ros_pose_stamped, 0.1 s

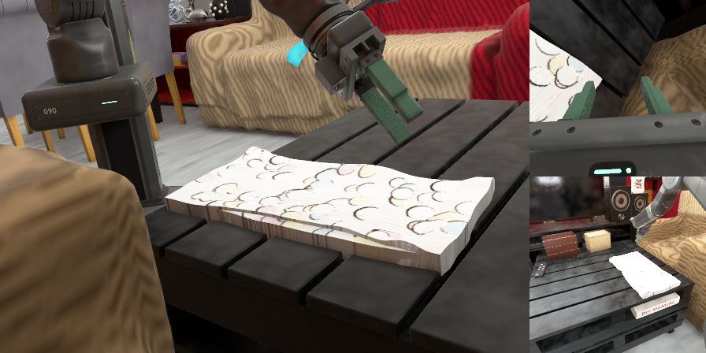R 765 504 640, 57 40 -72, 81 -11 58, 60. Camera 1322 308 804, -94 5 -34, 10 99 -13
pose: {position: {x: 0.7646, y: 0.5040, z: 0.6401}, orientation: {x: 0.645, y: 0.665, z: 0.370, w: 0.070}}
gripper: {position: 0.0604}

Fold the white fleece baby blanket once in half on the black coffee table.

pose: {position: {x: 0.7599, y: 0.5005, z: 0.6526}, orientation: {x: 0.646, y: 0.665, z: 0.369, w: 0.070}}
